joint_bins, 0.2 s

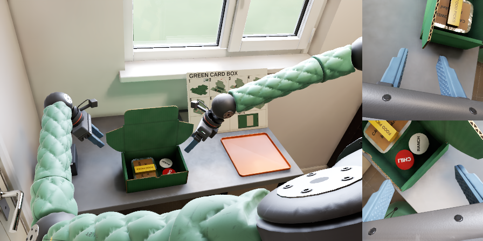R joints 73 41 -107 106 56 -42 39, 723 -78 162, 27 36 -89, 65 -75 -11, 91. L joints 42 26 -34 65 75 -92 -88, 887 228 160, -17 -55 -82, -96 27 2, 44. Torso joints 926. Base. Camera 60 447 926, 64 -45 -62, -51 -85 9

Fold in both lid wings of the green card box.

134 136 120 123 153 147 77 210 128 128 128 128 128 128 128 101 128 128 128 128
